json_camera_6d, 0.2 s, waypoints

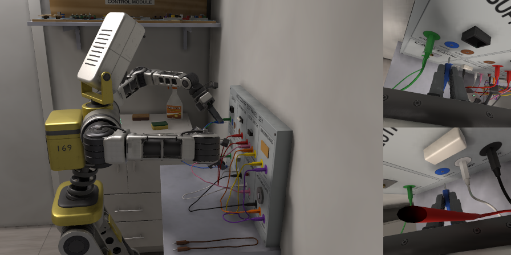R 126 155 1395, 53 58 63, 9 69 -72, 11. L 117 -32 1448, 60 80 -3, 10 -11 -99, 11. Base. Camera 685, 1 -95 -32
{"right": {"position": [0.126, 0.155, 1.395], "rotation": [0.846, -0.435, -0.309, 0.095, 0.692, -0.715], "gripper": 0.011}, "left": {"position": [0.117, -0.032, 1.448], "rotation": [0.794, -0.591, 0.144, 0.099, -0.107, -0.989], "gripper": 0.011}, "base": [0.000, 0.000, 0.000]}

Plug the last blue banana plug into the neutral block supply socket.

{"right": {"position": [0.126, 0.155, 1.395], "rotation": [0.846, -0.435, -0.309, 0.095, 0.692, -0.715], "gripper": 0.000}, "left": {"position": [0.117, -0.032, 1.448], "rotation": [0.794, -0.591, 0.144, 0.100, -0.107, -0.989], "gripper": 0.000}, "base": [0.000, 0.000, 0.000]}
